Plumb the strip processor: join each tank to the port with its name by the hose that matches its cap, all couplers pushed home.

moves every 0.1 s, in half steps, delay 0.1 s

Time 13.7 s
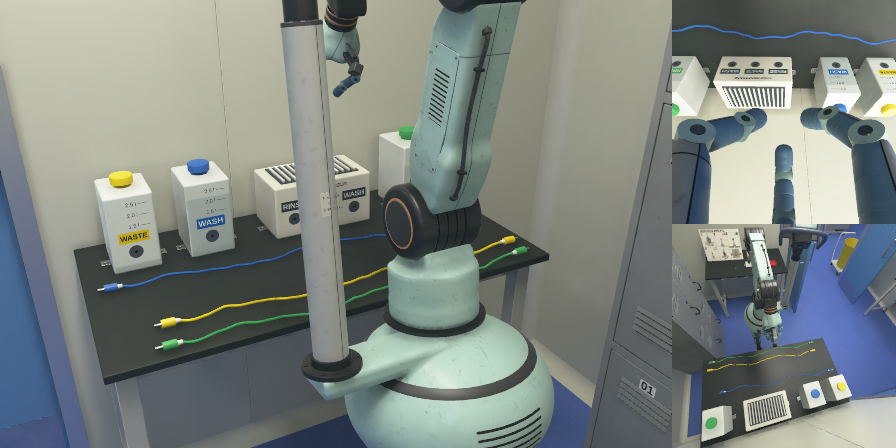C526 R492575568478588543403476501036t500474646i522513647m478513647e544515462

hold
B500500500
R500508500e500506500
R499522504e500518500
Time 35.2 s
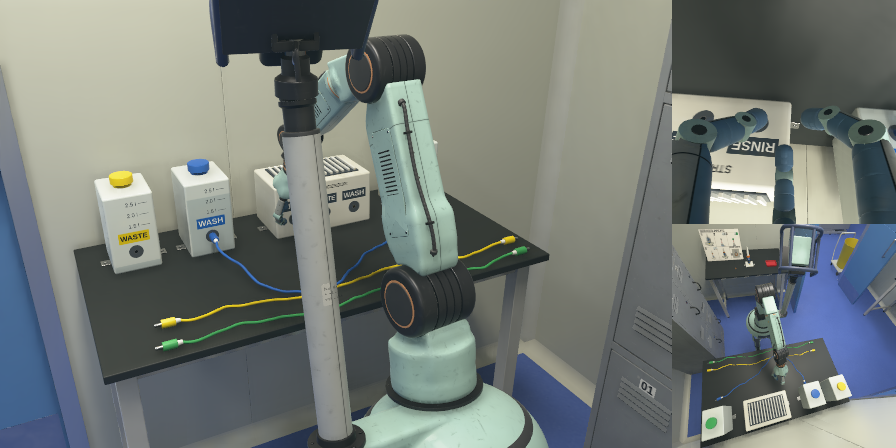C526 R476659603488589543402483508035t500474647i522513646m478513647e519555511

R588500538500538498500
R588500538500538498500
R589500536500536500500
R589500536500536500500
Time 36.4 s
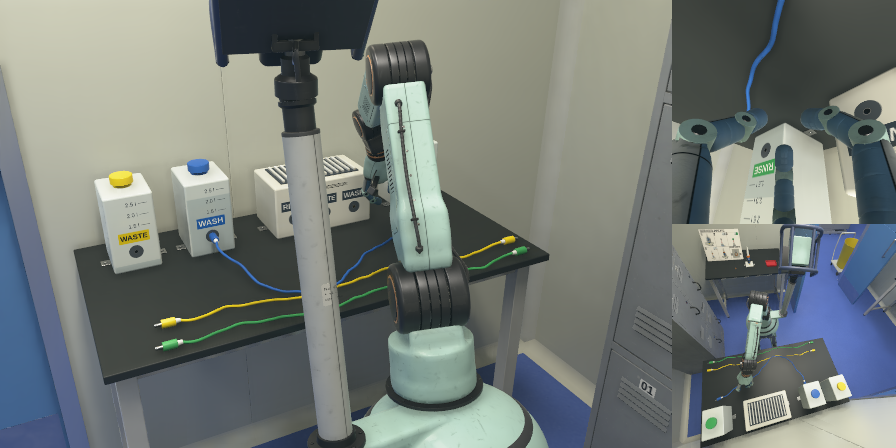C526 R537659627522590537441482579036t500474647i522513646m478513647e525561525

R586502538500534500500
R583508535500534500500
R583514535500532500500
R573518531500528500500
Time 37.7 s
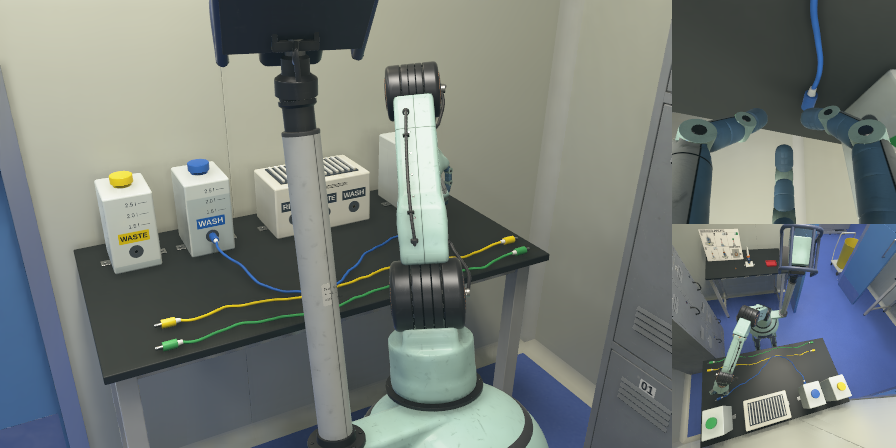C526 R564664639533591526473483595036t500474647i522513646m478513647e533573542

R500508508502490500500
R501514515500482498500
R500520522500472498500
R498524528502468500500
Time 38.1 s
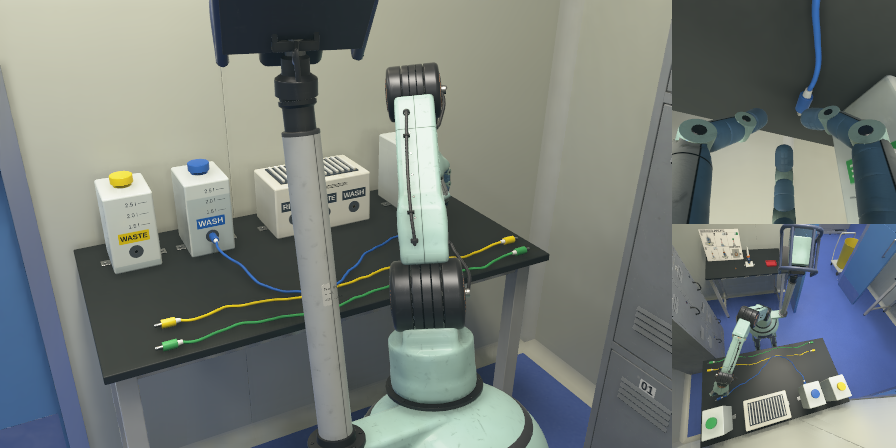C526 R564668643529590532457482589036t500474647i522513646m478513647e534574544

R498524530502466500500
R496524528502468500500
R497526524502470500500
R499528516502478500500
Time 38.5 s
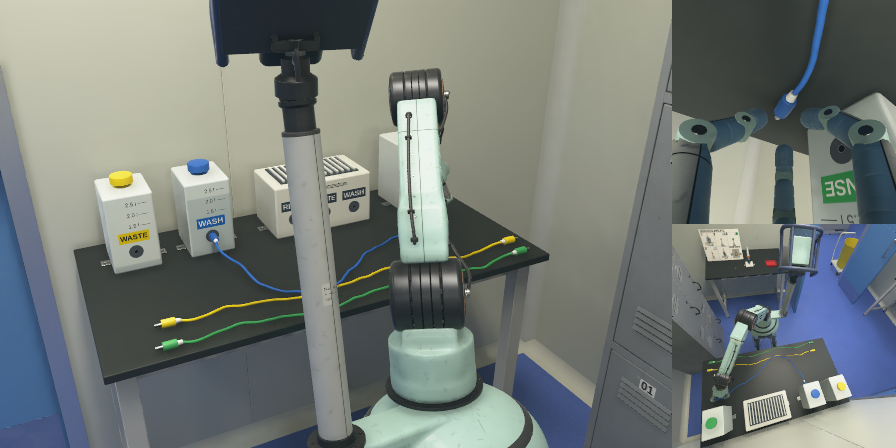C526 R564674649521590539438482576036t500474647i522513646m478513647e536577547

R500530508500488500500
R501528504
R500526502
R500522500
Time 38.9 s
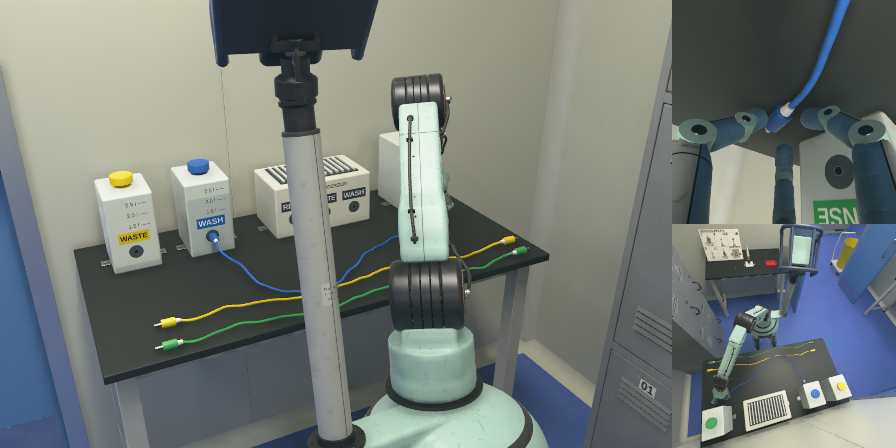C526 R564679650519590539436482574036t500474647i522513646m478513647e537580550

R500514500
hold
Ri502500501
Rt500499500
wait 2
R500506498i503500502
R500508498t500502501i500498502m503498500
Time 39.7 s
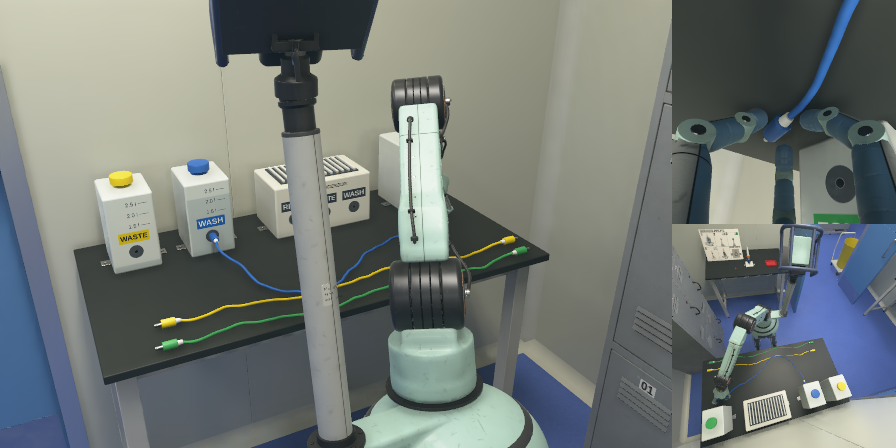C526 R564680650519590539436481574035t500475646i521513646m478513647e537581550

R500508498500500500500t500504501i498497501m505497500
Ri497497501
Rt500505500i497496500m505497500
Rt500505500i497496500m505497500
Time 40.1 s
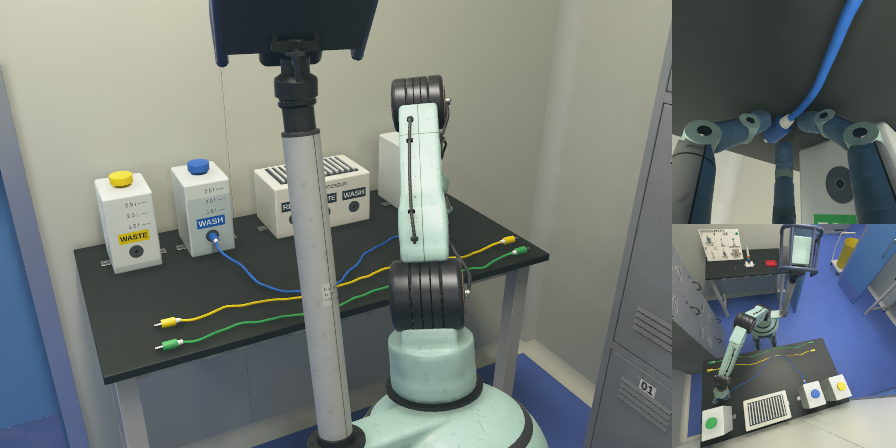C526 R564681649519590539435481574024t500480646i516511647m483510647e537580550

Rt500505500i497496500m505497500
R500508502t500499500i497497500m501499499
Rt500507497i492494496m511493494
Rt500517492i480487487m523486486
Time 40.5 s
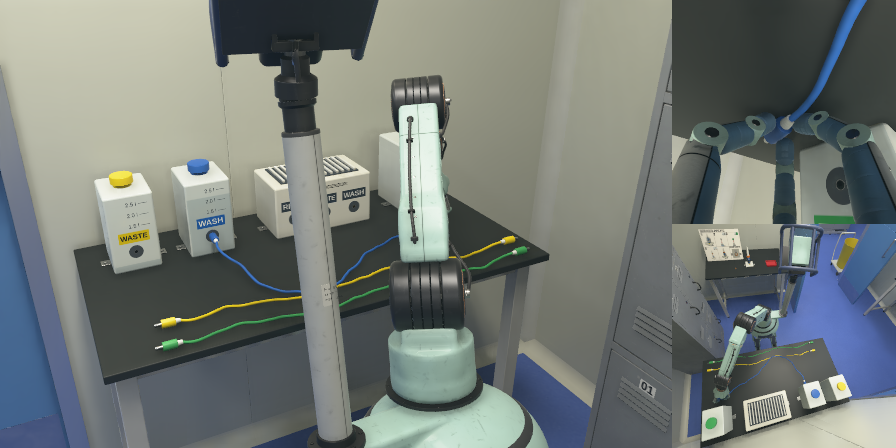C526 R564681649519590540435481574018t500482646i513509647m485510647e537581550

Rt500526486i471482477m531480476
Rt500526485i473482477m527480477
R500508500i476482479m522480479
hold
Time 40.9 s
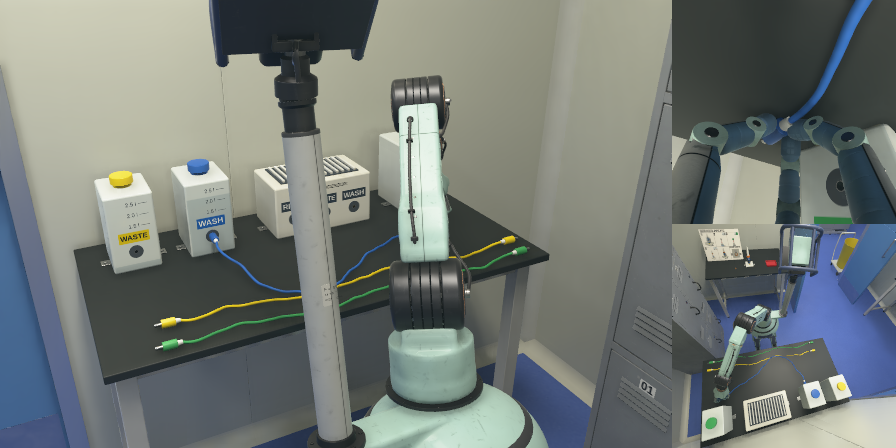C526 R564681649520590540435481574009t500484646i507508644m496510643e537581550

hold
hold
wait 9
R500502498
R501494496500498500500
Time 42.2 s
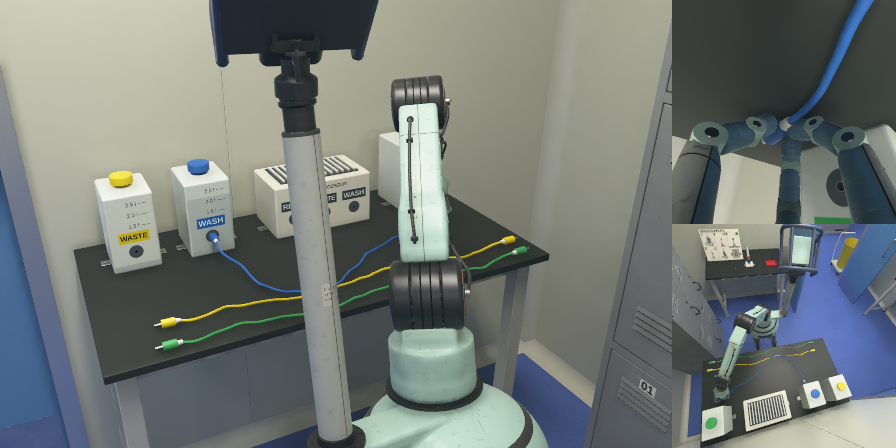C526 R564681649519590539435481574009t500484646i507508644m497510643e537580550

R504478491500494500500
R503464484500490502500t500520489i482486485m515484486
R502460472500484502500t500518491i484487488m513485489
R497458463500478500500
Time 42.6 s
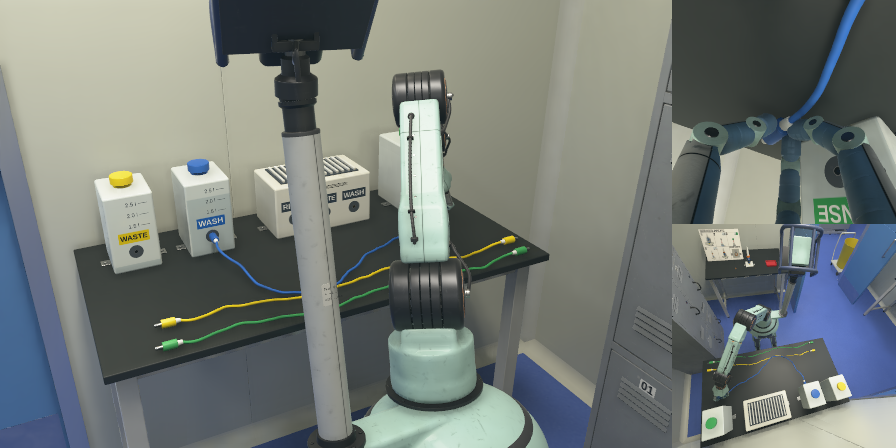C526 R564673644515590541428481567009t500484646i508508644m496510643e537575545

R493462452500472500500
R489466445498466502500t500520489i482486486m514484487
R488470440498464502500t500523487i479485483m517483484
R485472442500462500500t500525485i477483480m520481481
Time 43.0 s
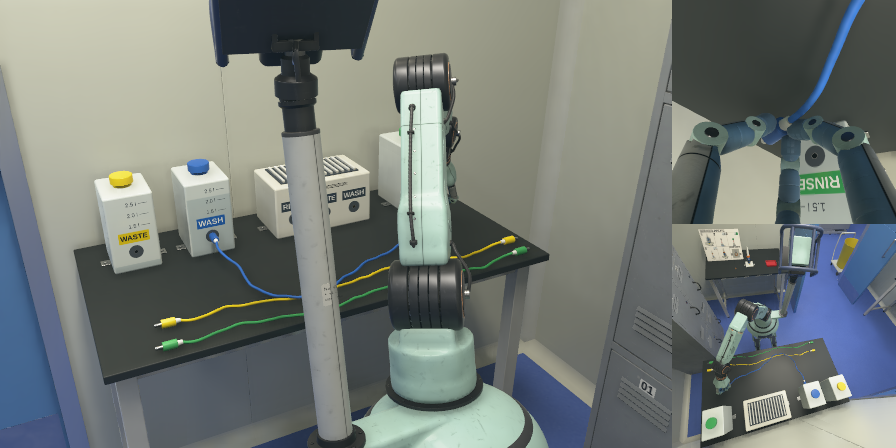C526 R562667634506590543415481550009t500483646i507508644m496510643e537566534

R478476449500462500500t500526485i476483479m521480480
R470484459498462502500
R457496473498462502500
R446504483498464500500t500524486i478484482m518482482
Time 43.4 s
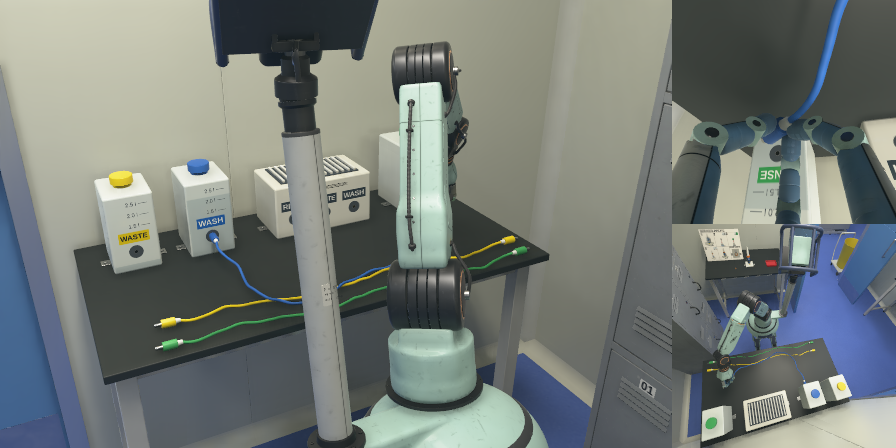C526 R555663624493590543405481524009t500484646i507507644m497510643e535561527

R439508490498462500500t500519490i484488488m513485488
R436510493500462502500
R435512497500462502500
R439514500498464500500
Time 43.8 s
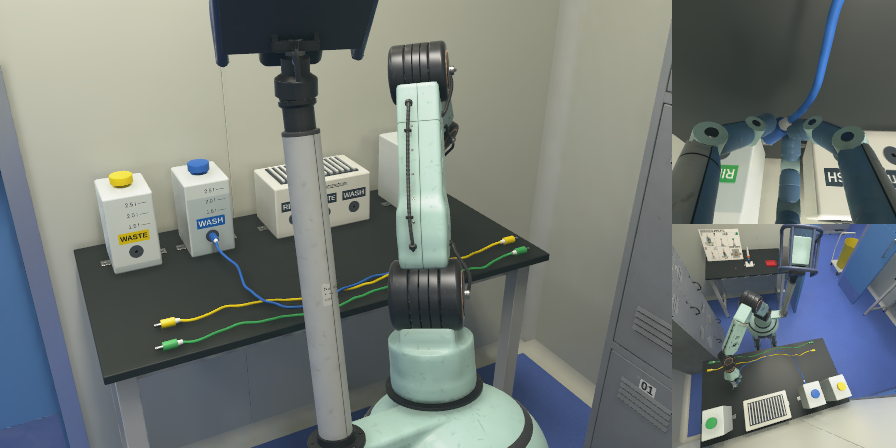C526 R540666623482590539402482496009t500483646i507507644m496510643e533561527

R444514503500464500500
R446514505500462502500
R451516510500464502500
R456518516500464502500
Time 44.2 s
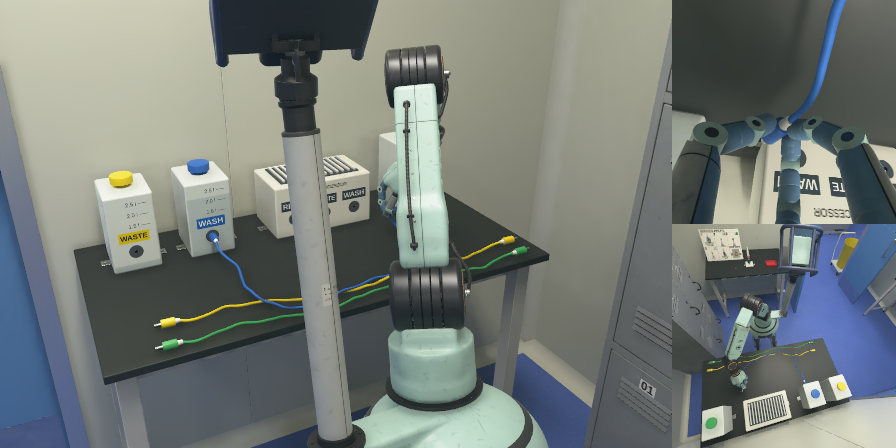C526 R528669624472591532407482469009t500483646i507507644m496510643e532564532

R462516515500466502500
R469514512500472500500
R478510508500482500500
R487506503500488502500
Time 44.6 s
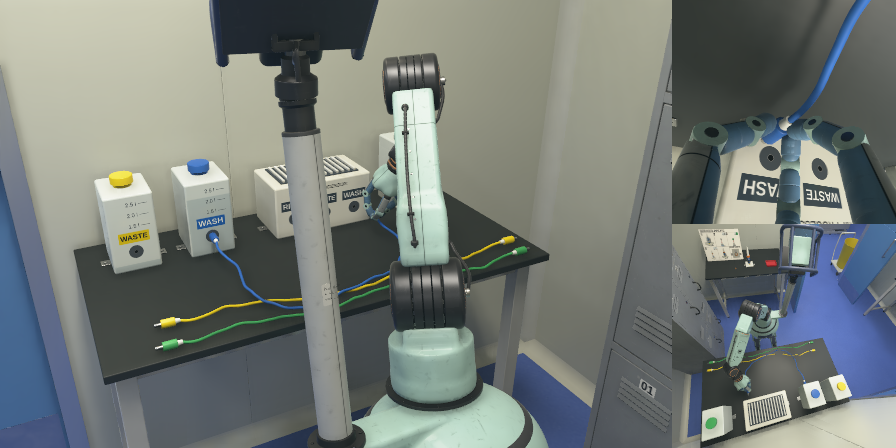C526 R521672626466591525415481450009t500483646i507507644m496510643e532569537

R493502503
hold
hold
hold
R493498503
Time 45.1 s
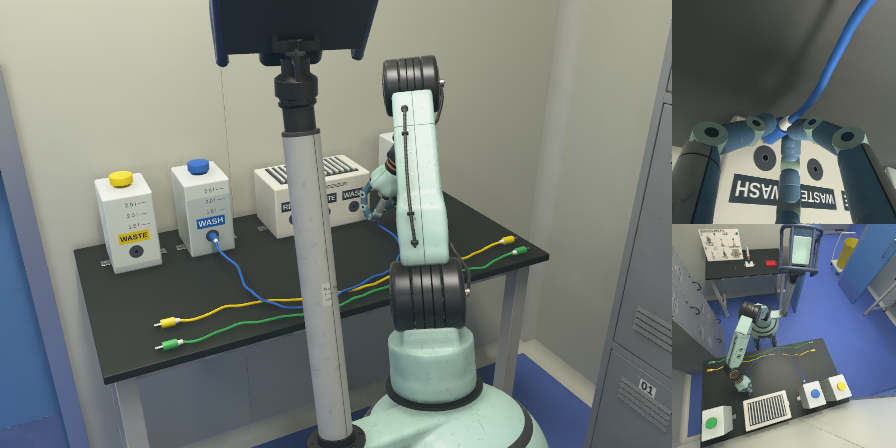C526 R520672627464590524417481448009t500483646i507507644m496510643e532569538

R485496505
R476494507502500500500
R473492511
R477494512
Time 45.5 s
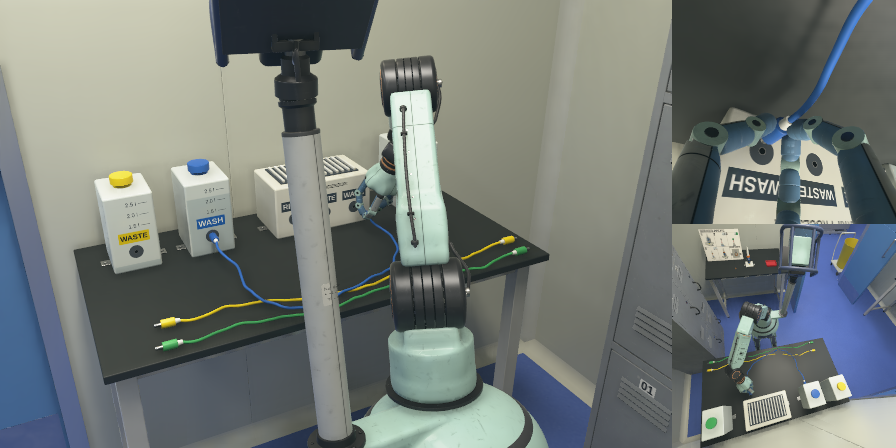C526 R515671628464590524417481448009t500483646i507507644m496510644e530569538

R483498513
R489498512
R493498513
R496500509
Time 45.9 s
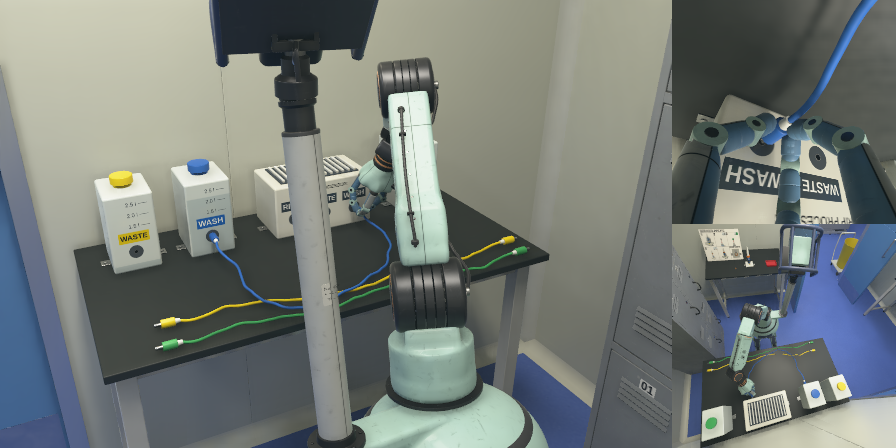C526 R512671631464590524417481448009t500483646i507507644m496510644e529571540

R497500505
R497500504
Rt500521489i482487486m514484487
Rt500523487i479485483m517482484
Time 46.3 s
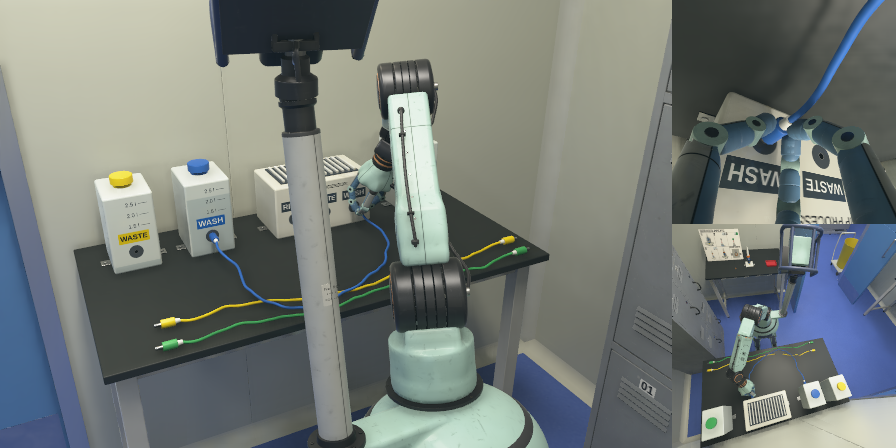C526 R512671632464590524417481448009t500483646i507507644m497510643e529571540

Rt500525485i477483480m520481481
R500500502t500527484i476483478m521480479
Ri476483479
R497500504
R496500507
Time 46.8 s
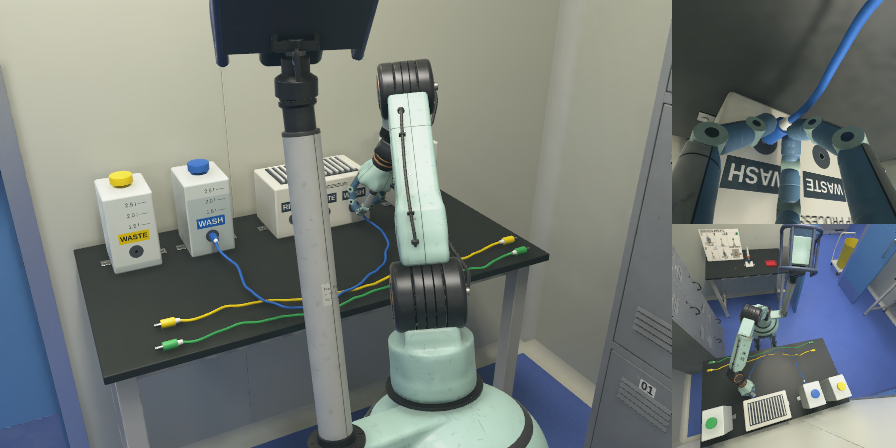C526 R512671632464590524417481448009t500484646i507507644m497510643e529571540

R494500511
R493500513
R493500513502500500500
R491500516
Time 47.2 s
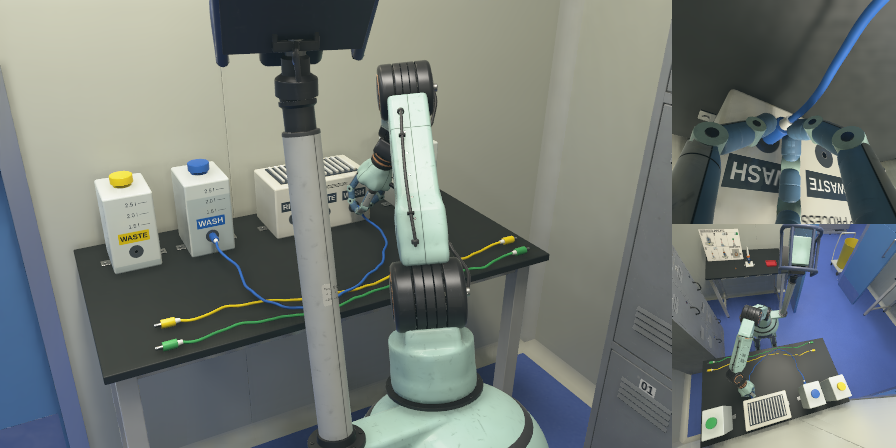C526 R512671633464590524417481448009t500484646i508507644m497510643e529572542

R491500516504500501500
R491502514
R494500511504500503500
hold
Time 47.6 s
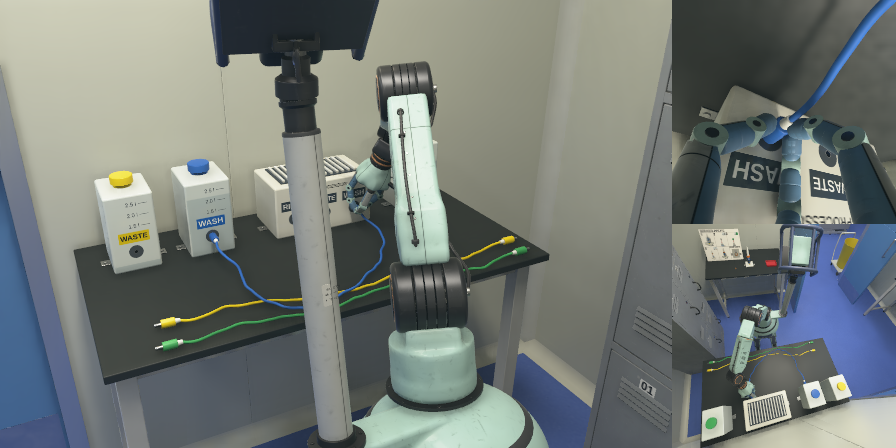C526 R511671634464590525417482448009t500484646i508507644m498510643e529573542

R494500511502500500500
hold
hold
R497500505
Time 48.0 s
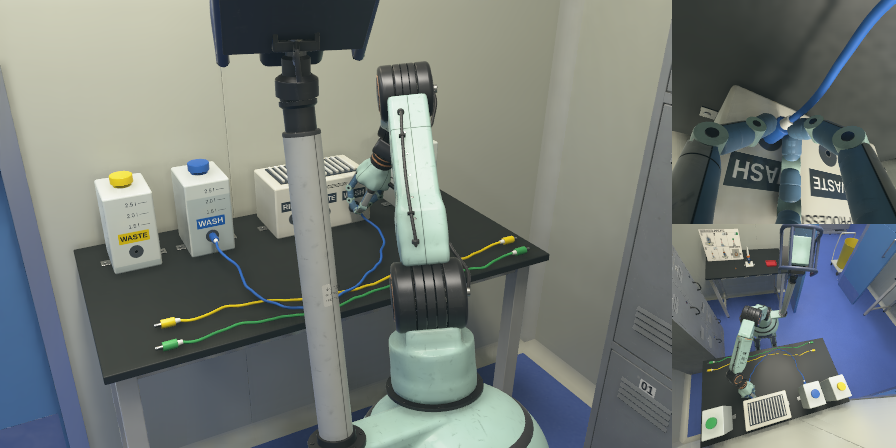C526 R511671634464590526417481448009t500484646i508507644m498510643e529573542

R500500502
R500500498
R503500495
R503500495
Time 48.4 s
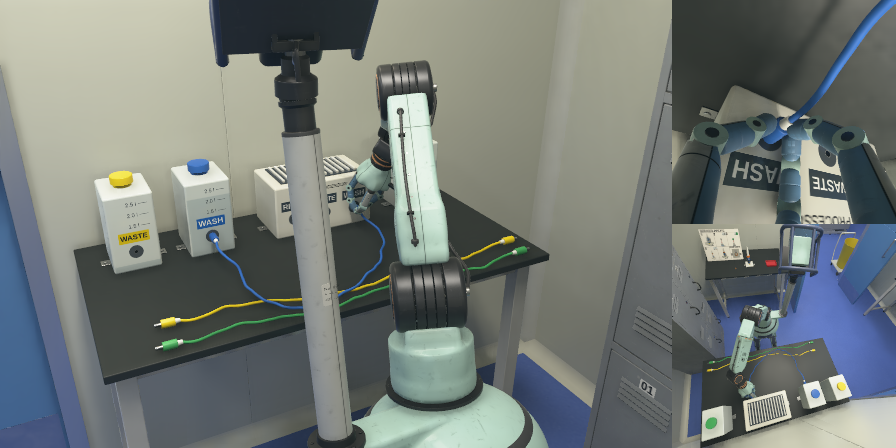C526 R511671634464589526417482448009t500484646i507507644m497510643e529572541

hold
hold
R500500498500500500500
hold
hold
hold
R500500500500500500500
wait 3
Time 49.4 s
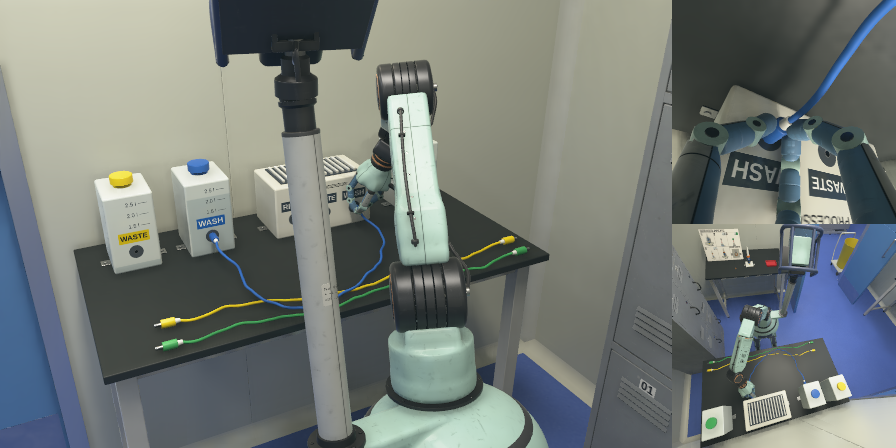C526 R511671634464589527417482448009t500484646i507508644m498510643e529572541

Rt500526485i477483480m522483480
Rt500518490i485488488m514488488
Rt500505497i500497498m499497498
Rt500496500i510502502m487503503
Rt500496501i511503503m486503504
Rt500496501i512502503m487503504
R500498498t500496500i511503502m489502502
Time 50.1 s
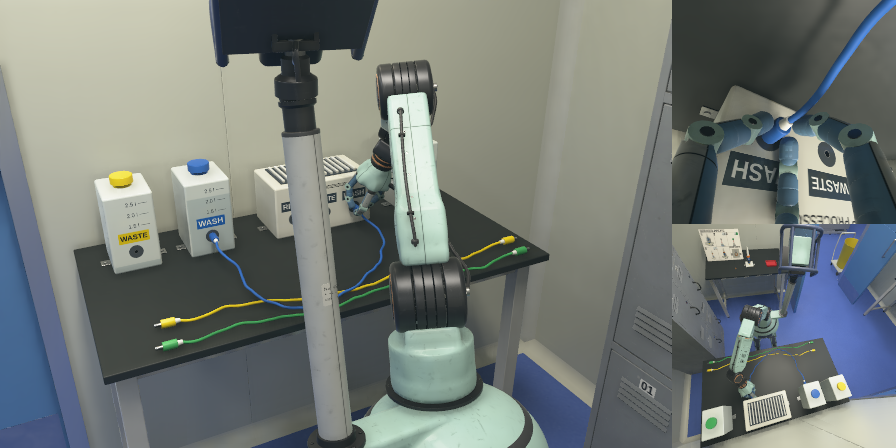C526 R511671634464589527417482447022t500480647i516510646m488512646e529572541

R505494495t500497500i510502502m489501502
R508488491498500500500i506502501m489500502
R508484489i502501500m490499501
R510482490500502500500t500498500i499500499m491500500
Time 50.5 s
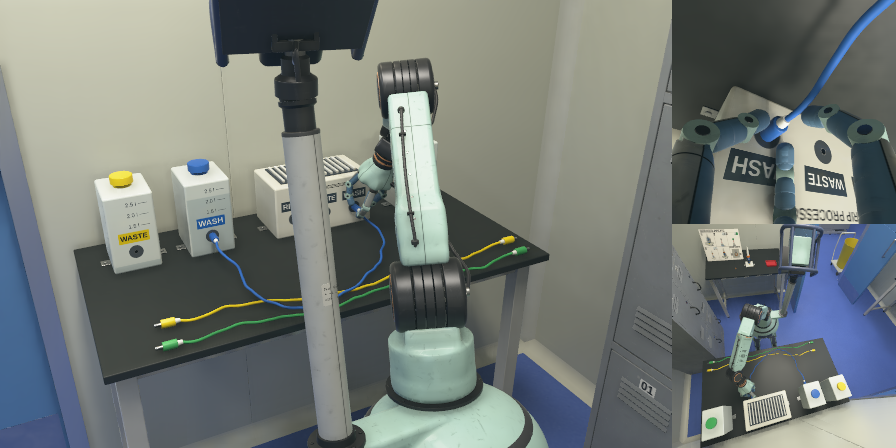C526 R512669632464589526417482448035t500477647i524513648m477512647e530570539

R517476485500506500500i498500499m498501500
R527470479498512500500t500498500m502501500
R538468473498518500500m504501500
R547472471498524500500
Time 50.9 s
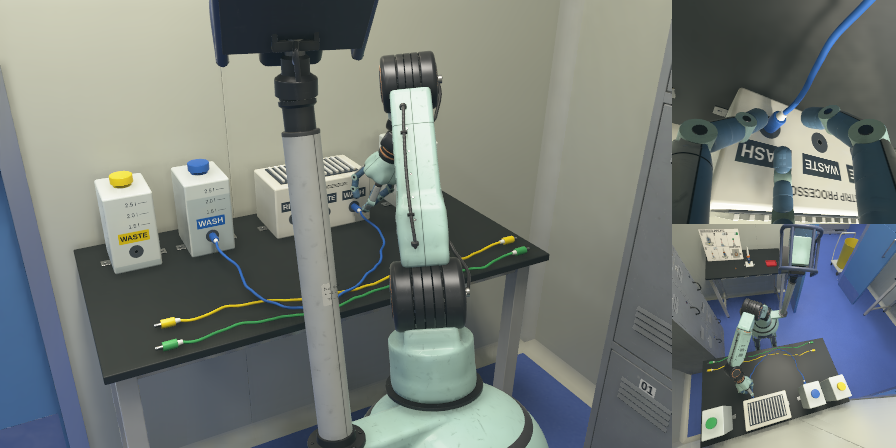C526 R518662628466589529413481455037t500475647i523513647m476513647e531565533

R557482473498530500500
R560490473498534500500
R562494474498534500500
R562496474498536500500
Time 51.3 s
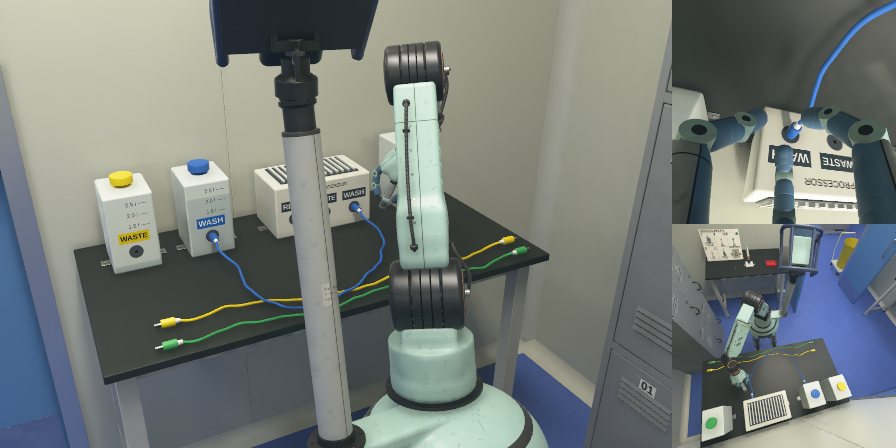C526 R532659622474590536404481478036t500474647i523513647m477513647e532560525

R560498475498538500500
R560500475498536498500
R562500476498536498500
R562502476498538500500
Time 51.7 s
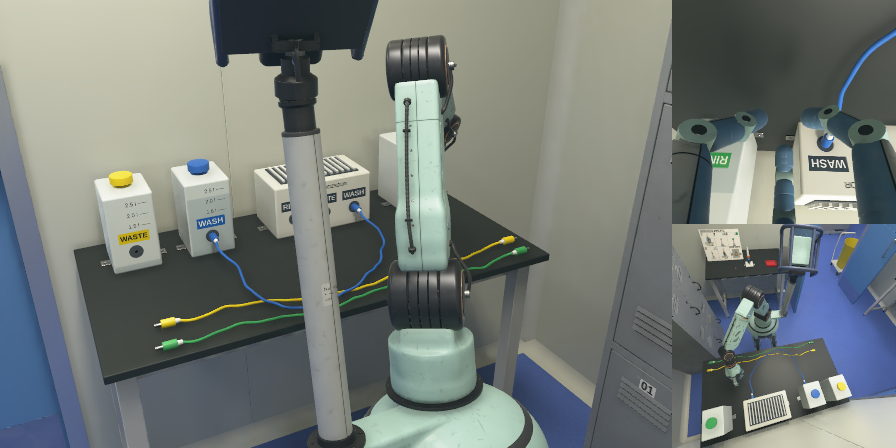C526 R546659616485590541402481506036t500474647i523513647m477513647e533557519

R560500475498536500500
R562500476498536500500
R560500475496536497500
R562500476496538497500
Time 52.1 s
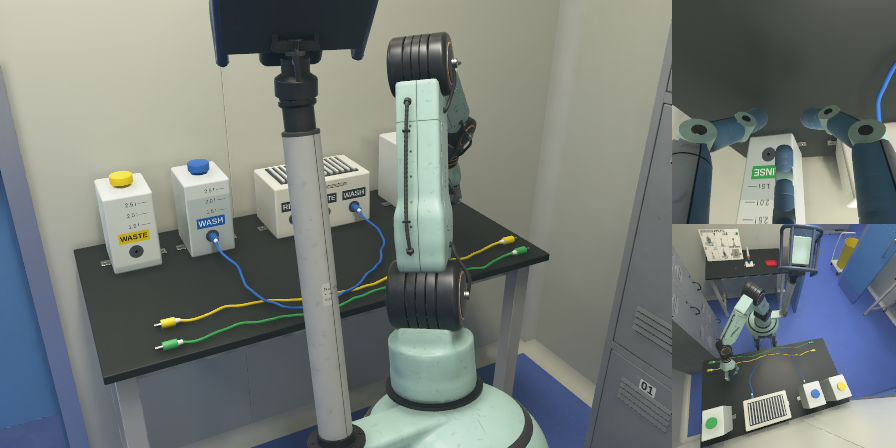C526 R560659611497590542408481533036t500474647i523513647m477513647e533556516

R560502475498538500500
R562502476498536500500
R562500476498536498500
R562500478498538498500
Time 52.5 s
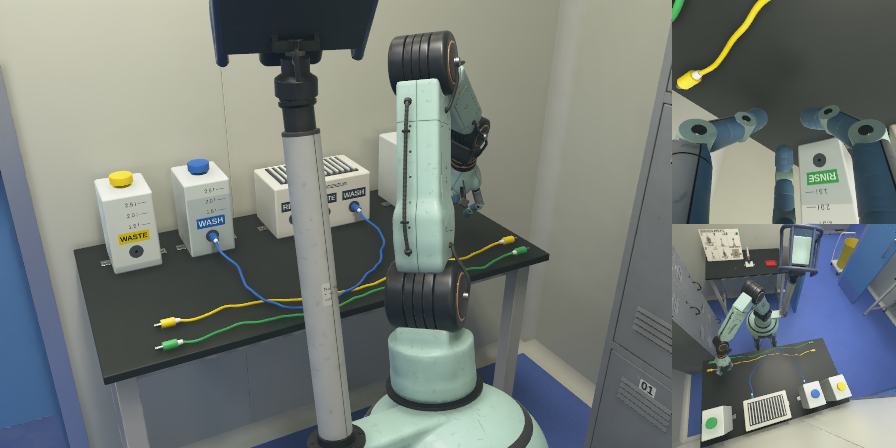C526 R574659605508591541421481558036t500474647i523513647m477513647e534555514

R562500478498538500500
R562502476498538500500
R562504476498536500500
R562506476498536500500
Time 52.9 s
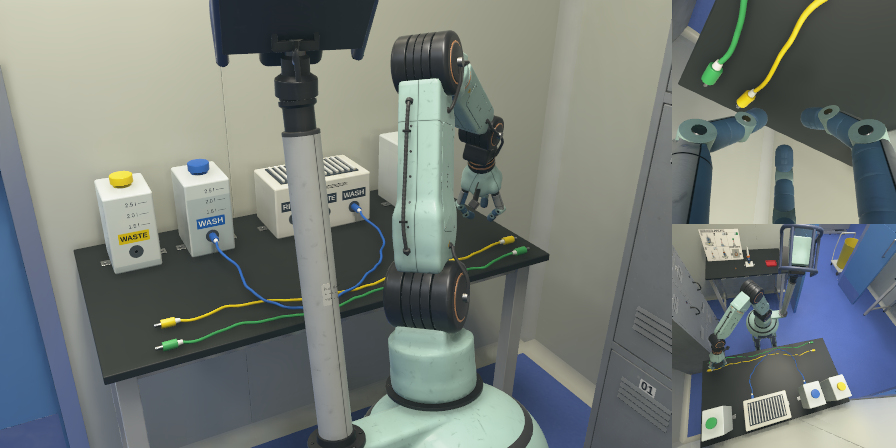C526 R588659600519591536440481578036t500474647i523513647m477513647e536555515

R564512476498538498500
R562516478498536498500
R555518479498532500500
R546516483498528500500
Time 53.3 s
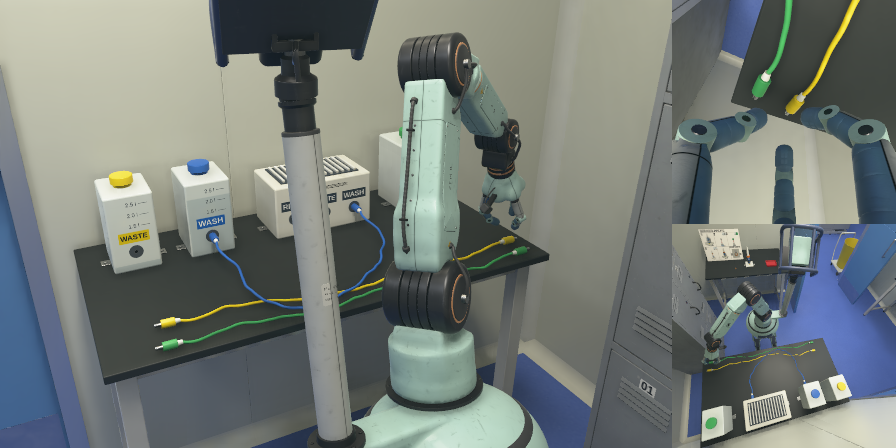C526 R602663595528592529463482591036t500474647i523513647m477513647e540557518

R533512488498520498500
R520508492498512498500
hold
R502500498500502500500
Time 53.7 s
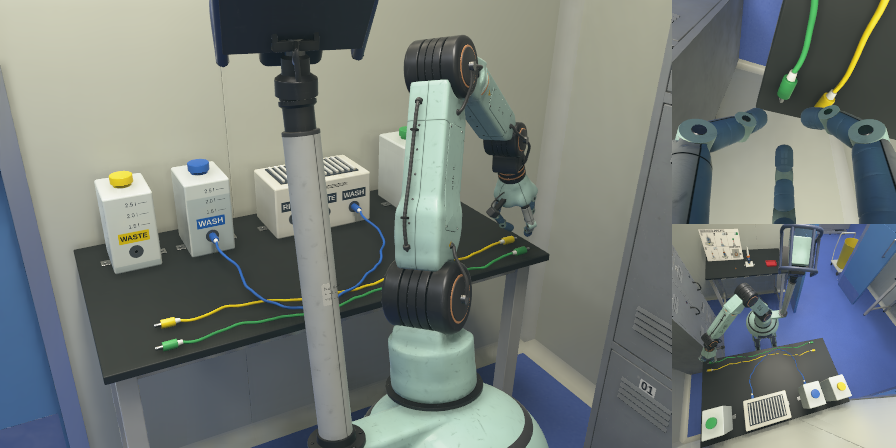C526 R607664593531592525473483595036t500474647i523513647m477513647e542558520

R500500500
hold
R500502502500498500500
R500510502500494500500
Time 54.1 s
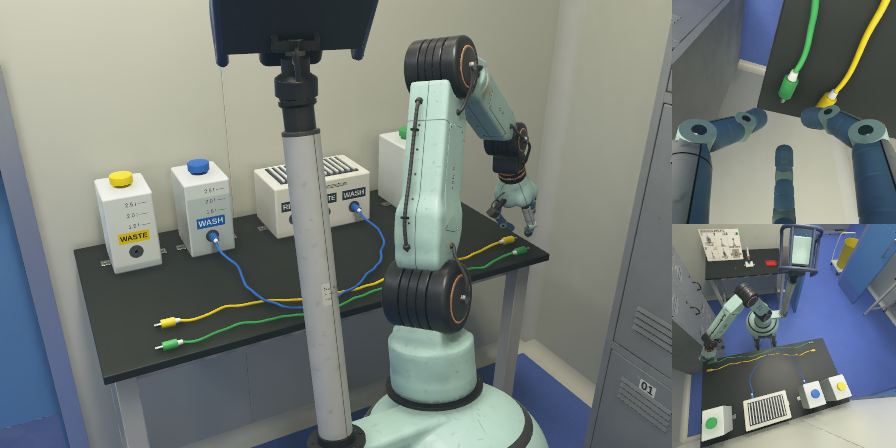C526 R607665593531592525473483595036t500474647i523513647m477513647e542558520

R498520502500490500500
R497536504500482500500
R497548505500476498500
R497548505502480498500
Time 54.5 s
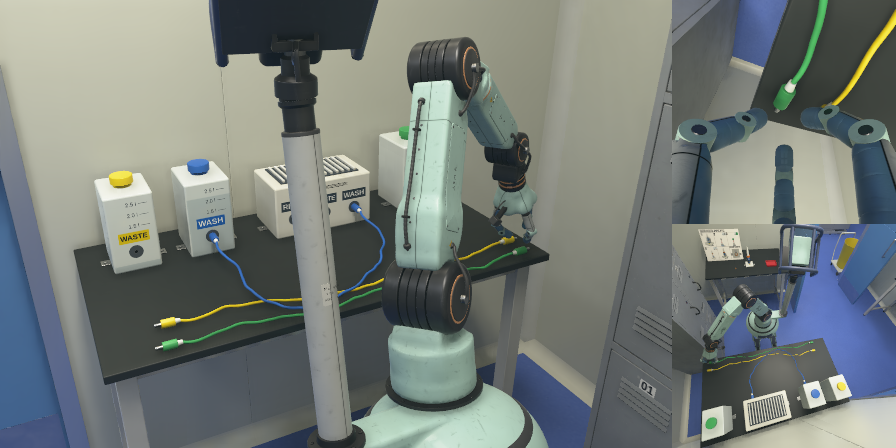C526 R606672594528592529461484591036t500474647i523513647m477513647e545560523

R497540504502486500500
R500534502500492500500
R500526502500496500500
R498518500
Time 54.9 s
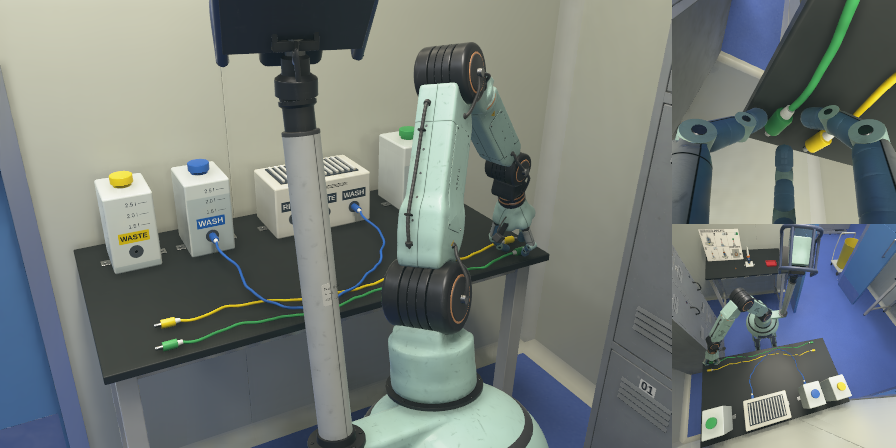C526 R606680594526591531454483587036t500474647i523513647m477513647e548562527

R500510500
hold
Rt500499500i502500501
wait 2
Ri503500502
R500506498t500498501i504500502
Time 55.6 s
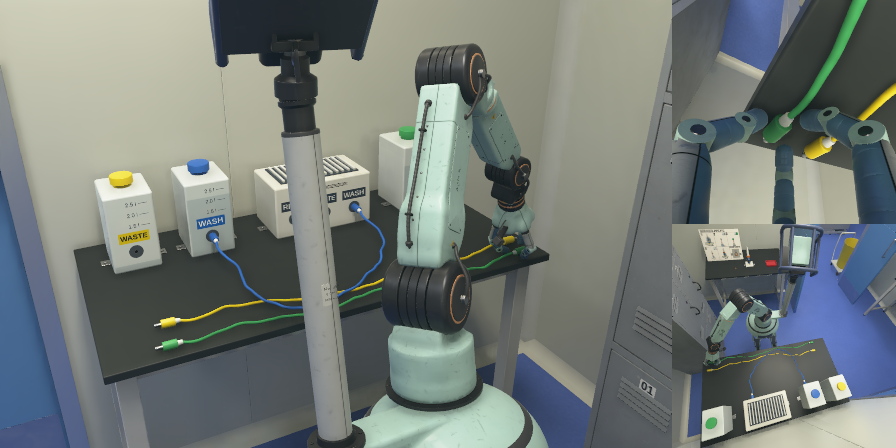C526 R606680594526591531454483587035t500475646i521513646m477513647e548562527

Rt500503501i499498502m505497500
Rt500504501i498497501
Rt500505500i497497500
Rt500505500i497496500m505497500
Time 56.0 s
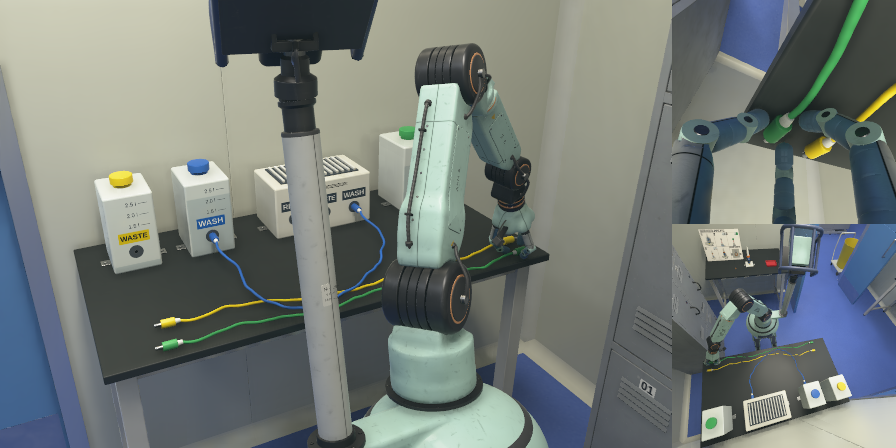C526 R606680594526591531454483587027t500478647i518512646m481511647e548562527

R500506500t500505500i497497500m505497499
Rt500504500i497497500m505497499
R500506500t500499500i497497500m501499499
Rt500505498i494495497m508494496
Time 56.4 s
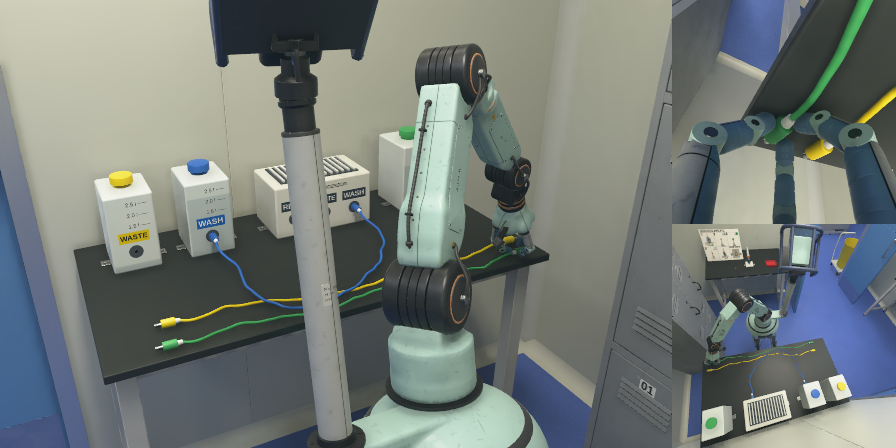C526 R606681594526591531454483587019t500483647i514510646m485510647e548562527

Rt500515493i483489489m520487488
Rt500524486i474484479m529482478
Rt500526485i473483478m528481477
R498506502i477483480m522481480
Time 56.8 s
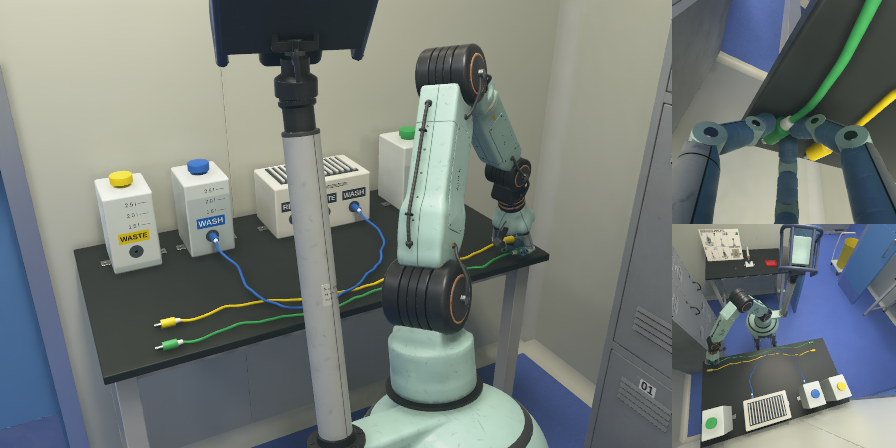C526 R606681594526591531454483587010t500484646i508508643m495510643e548563527

R498506502i478483481m520481481
hold
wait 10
R498500502
R497492505500498502500
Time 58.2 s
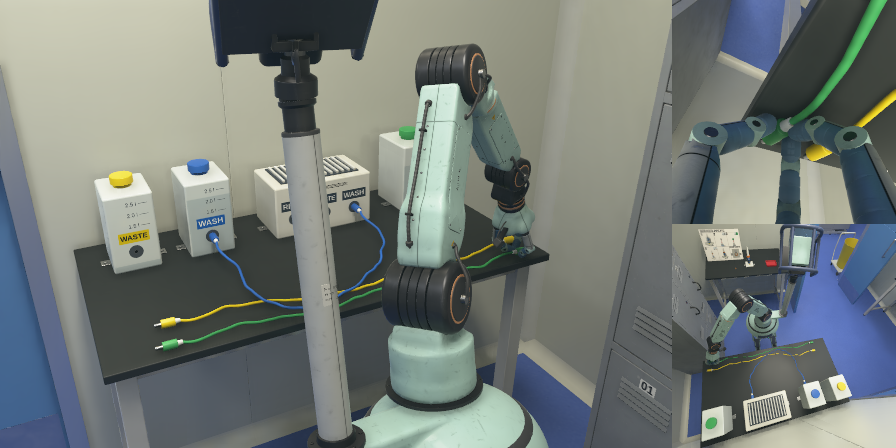C526 R606681594526591531454483587009t500484646i508508643m496510643e548563527

R494478511500494500500
R493466515502490500500t500520489i483486487m514484487
R487464522502484500500t500518491i485488489m512485489
R484468529500478500500
